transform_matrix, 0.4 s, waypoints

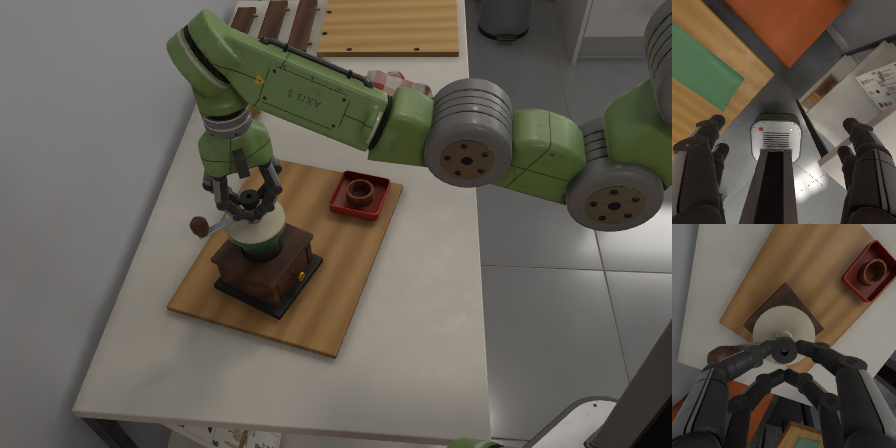R 429 -578 205, -1 0 -100, -95 31 1, 21, tips 19 -17 146, 18 19 146, -18 5 145, -18 -5 145. L 512 -57 146, 0 0 -100, 0 -100 0, 126, tips 18 74 147, 18 -74 147, -18 -74 147, -18 74 147. Base. Camera 644 -6 832, -35 -56 -76, -80 59 -7
right matrix: -0.311 -0.950 -0.007 0.429 -0.950 0.311 -0.004 -0.578 0.006 0.006 -1.000 0.205; gripper: 0.021; thumb: 0.019 -0.017 0.146; index: 0.018 0.019 0.146; middle: -0.018 0.005 0.145; ring: -0.018 -0.005 0.145
left matrix: 1.000 0.002 0.000 0.512 0.002 -1.000 0.000 -0.057 0.000 0.000 -1.000 0.146; gripper: 0.126; thumb: 0.018 0.074 0.147; index: 0.018 -0.074 0.147; middle: -0.018 -0.074 0.147; ring: -0.018 0.074 0.147
base: 0.000 0.000 0.000

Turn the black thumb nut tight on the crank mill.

right matrix: -0.964 -0.266 -0.002 0.442 -0.266 0.964 0.001 -0.589 0.001 0.001 -1.000 0.206; gripper: 0.006; thumb: 0.019 0.004 0.136; index: 0.018 -0.010 0.132; middle: -0.018 -0.022 0.128; ring: -0.018 0.022 0.128
left matrix: 1.000 0.002 0.000 0.512 0.002 -1.000 -0.001 -0.057 0.000 0.001 -1.000 0.146
